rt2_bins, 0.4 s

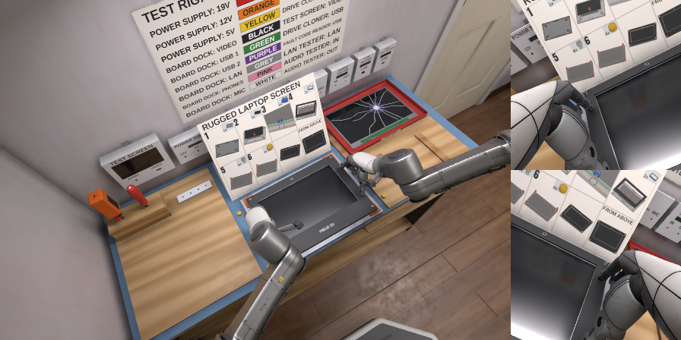R 668 -134 843, 1 17 -98, 100 -5 0, 73, tips 9 -11 133, 16 110 135, 6 47 80, -11 43 72. L 665 185 844, 1 -17 -99, -100 -6 0, 69, tips 9 9 133, 16 -107 136, 7 -47 80, -11 -43 71. Base. Camera 339 297 1726, 51 -17 -85, -46 -88 -10

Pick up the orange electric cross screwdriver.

0 128 128 160 124 129 141 82 128 127 128 128 129 127 128 128 128 128 128 128 133 147 178 123 120 142 124 128 121 129 128 135 128 128 128 128 128 128 128 128 128 128
